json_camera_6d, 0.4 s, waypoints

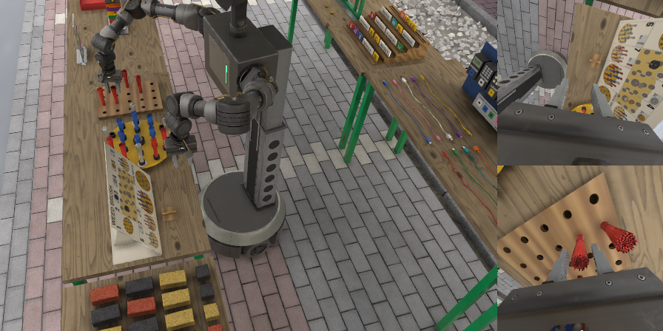R -698 -387 2204, -4 66 75, -100 -2 -4, 42. L -249 -10 1610, -4 66 75, -97 16 -19, 42. Base. Camera 2343, 4 -65 -75
{"right": {"position": [-0.698, -0.387, 2.204], "rotation": [0.010, 0.755, -0.656, -0.999, -0.019, -0.037], "gripper": 0.042}, "left": {"position": [-0.249, -0.010, 1.610], "rotation": [0.250, 0.737, -0.628, -0.967, 0.162, -0.195], "gripper": 0.042}, "base": [0.000, 0.000, 0.000]}

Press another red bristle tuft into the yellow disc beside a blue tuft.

{"right": {"position": [-0.697, -0.380, 2.211], "rotation": [0.010, 0.754, -0.657, -0.999, -0.021, -0.039], "gripper": 0.042}, "left": {"position": [-0.249, -0.010, 1.610], "rotation": [0.250, 0.738, -0.627, -0.967, 0.162, -0.195], "gripper": 0.042}, "base": [0.000, 0.000, 0.000]}
